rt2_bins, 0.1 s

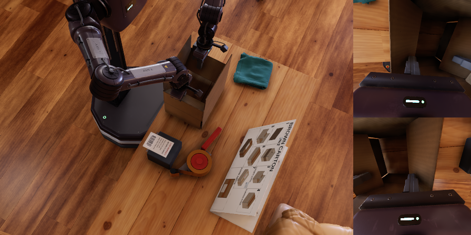R 430 -121 167, -1 24 -97, 5 -97 -24, 0. L 423 34 167, 1 -24 -97, 5 -97 24, 0. Base. Camera 804 -821 1624, -21 36 -91, 86 51 0

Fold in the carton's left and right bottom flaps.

0 128 129 130 130 129 128 255 128 127 130 128 128 128 253 128 128 128
